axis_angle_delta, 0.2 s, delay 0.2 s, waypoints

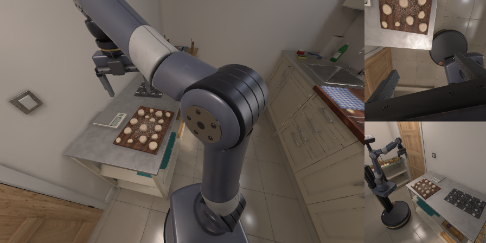R 397 253 469, 0 0 -100, 0 -100 0, 110. Base. Head -10 48. Camera 18 140 707, 66 -12 -74, -18 -98 0

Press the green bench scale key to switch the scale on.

position: 0.0 0.1 0.0; rotation: 0.96 0.26 -0.02 0.1
base: 8.3 -9.8 11.7
